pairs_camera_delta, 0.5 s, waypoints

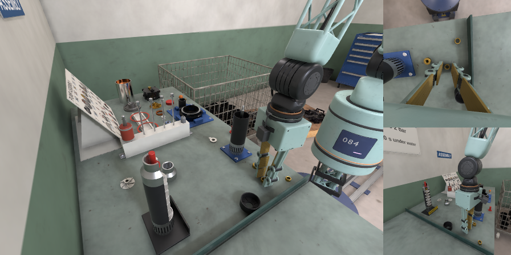R 249 165 618, 1 84 55, 28 53 -80, 31. Base. Camera 508, -1 -83 -55

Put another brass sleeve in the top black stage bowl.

position x=+0 y=-1 z=-1 rotation rx=-0.2 ry=-0.2 rz=+0.3 grip=-19 | base forward=+0 left=+0 turn_left=+0.0
